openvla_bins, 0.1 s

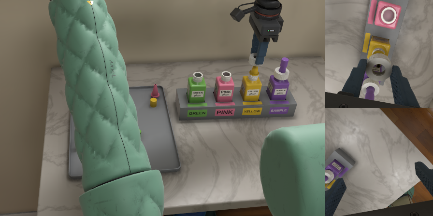R 526 -185 1111, -4 77 64, 90 31 -31, 110. L 258 -144 1189, -4 77 64, -10 -64 77, 38. Camera 829, 4 -77 -64

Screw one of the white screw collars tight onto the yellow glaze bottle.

128 128 128 128 128 128 255 127 134 133 128 128 128 75
